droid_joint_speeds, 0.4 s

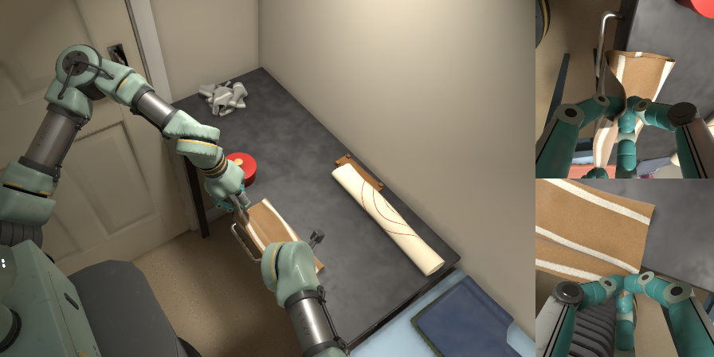R joints 115 36 -106 113 -105 78 -25, 503 -104 913, 26 21 -94, -15 -95 -25, 0, tips 0 -8 145, 7 3 145, -8 4 145. L joints 123 35 -115 112 -98 71 96, 504 114 924, 26 -19 -95, 73 68 7, 0, tips 0 9 145, 8 -5 145, -5 -1 144. Torso joints 220. Base. Camera 256 -357 1732, 34 50 -80, 84 -55 2

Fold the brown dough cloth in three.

[-0.07, -0.10, -0.04, -0.20, 0.00, 0.01, -0.02, 1.00, 0.000, 0.000, 0.000, 0.000, 0.000, 0.000, 0.000, 0.000, 0.000, -0.10, -0.11, -0.04, -0.26, 0.03, 0.04, -0.08, 1.00, 0.000, 0.000, 0.000, 0.000, 0.000, 0.000, 0.000, 0.000, 0.000, 0.000, 0.000, 0.000, 0.000]
